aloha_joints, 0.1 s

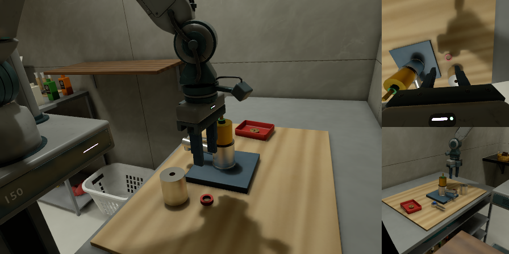R joints -22 31 -3 114 3 35 25, 491 157 132, 0 0 -100, -12 -99 0, 46. Torso joints 584. Base. Camera 681 -249 392, -43 81 -40, 90 43 -10
[-0.388, 0.542, -0.050, 1.992, 0.049, 0.611, 0.428, 0.42, 0.584, 0.000, 0.000, 0.000]

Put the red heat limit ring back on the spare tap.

[-0.337, 0.598, -0.013, 2.012, 0.018, 0.534, 0.295, 0.42, 0.584, 0.000, 0.000, 0.000]
